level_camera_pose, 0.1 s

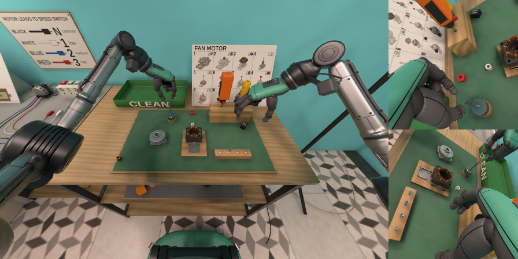R 200 300 336, 0 100 0, -97 0 26, 74, tips 15 2 124, 24 91 125, 6 91 125, -10 40 66, -22 39 60. L -111 309 469, -1 100 1, -96 -1 -29, 10, tips 15 -30 124, 15 -64 126, 6 -44 74, -10 -40 66, -22 -39 59. Base. Head 0 39. Camera 455, 0 74 68, 100 0 0
R550575334500600500403500526074t500500500i500500500m500500500r500500500l500500500 L472577367499600501404499471010t500500500i500500500m500500500r500500500l500500500 B500500500 E500500

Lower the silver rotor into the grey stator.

R550575334500600500403500526075 L472578367499600501404499471010i500499500l500500501
